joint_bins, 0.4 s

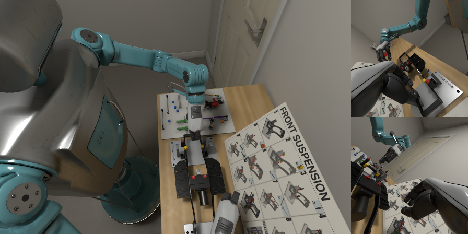R joints 29 31 -2 98 88 -70 -59, 529 -206 146, 35 44 -82, 29 78 55, 12, tips 15 33 124, 21 60 125, 4 60 125. L joints 57 26 -50 108 74 -80 -21, 428 30 132, 0 -4 -100, -10 99 -4, 7, tips 15 -31 124, 15 -62 126, 6 -44 74. Torso joints 324. Base. Camera 405 -289 732, -6 55 -83, 100 3 -6

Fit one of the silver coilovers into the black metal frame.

128 128 128 128 128 128 128 32 128 128 128 128 128 128 128 128 128 128 140 130 145 97 131 189 19 128 128 128 128 128 128 128 128 128 128 128 128 128
